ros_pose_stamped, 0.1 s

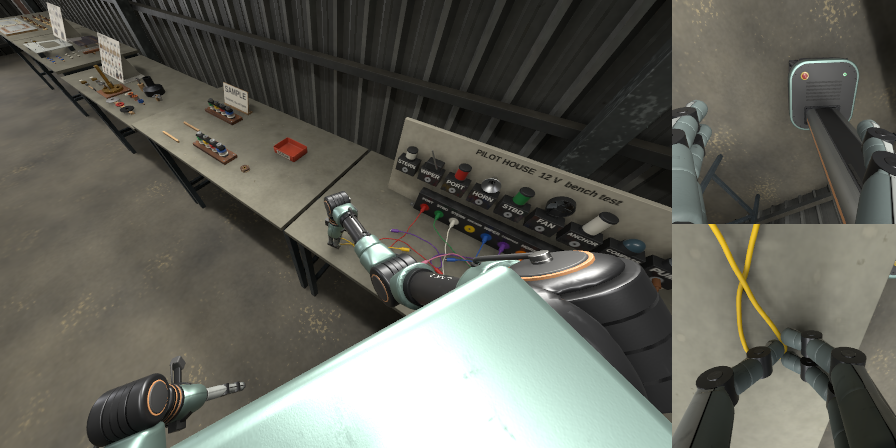R 550 -245 24, 0 0 -100, -62 78 0, 0, tips 0 -8 147, 12 6 148, -12 5 147. L 232 248 131, 0 -1 -100, -9 -100 1, 126, tips 0 75 145, 12 -74 147, -12 -74 147. Base. Head -26 53. Camera 119 -32 798, 54 -26 -80, -44 -90 0
right_pose: {position: {x: 0.5500, y: -0.2453, z: 0.0238}, orientation: {x: -0.330, y: 0.944, z: 0.000, w: 0.000}}
right_gripper: {position: 0.0000}
right_thumb: {thumb_x: 0.0000, thumb_y: -0.0084, thumb_z: 0.1465}
right_index: {index_x: 0.0115, index_y: 0.0055, index_z: 0.1478}
right_middle: {middle_x: -0.0115, middle_y: 0.0045, middle_z: 0.1472}
left_pose: {position: {x: 0.2322, y: 0.2478, z: 0.1312}, orientation: {x: 0.999, y: -0.044, z: -0.002, w: 0.007}}
left_gripper: {position: 0.1261}
left_thumb: {thumb_x: 0.0000, thumb_y: 0.0751, thumb_z: 0.1454}
left_index: {index_x: 0.0115, index_y: -0.0741, index_z: 0.1465}
left_middle: {middle_x: -0.0115, middle_y: -0.0741, middle_z: 0.1465}
base: {forward: 0.0000, left: 0.0000, turn_left: 0.000}
head: {pan: -0.451, tilt: 0.931}

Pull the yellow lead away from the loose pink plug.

right_pose: {position: {x: 0.5503, y: -0.2459, z: 0.0236}, orientation: {x: -0.330, y: 0.944, z: 0.001, w: 0.001}}
right_gripper: {position: 0.0013}
right_thumb: {thumb_x: 0.0000, thumb_y: -0.0124, thumb_z: 0.1455}
right_index: {index_x: 0.0115, index_y: 0.0115, index_z: 0.1468}
right_middle: {middle_x: -0.0115, middle_y: 0.0115, middle_z: 0.1472}
left_pose: {position: {x: 0.2321, y: 0.2474, z: 0.1314}, orientation: {x: 0.999, y: -0.044, z: -0.002, w: 0.007}}
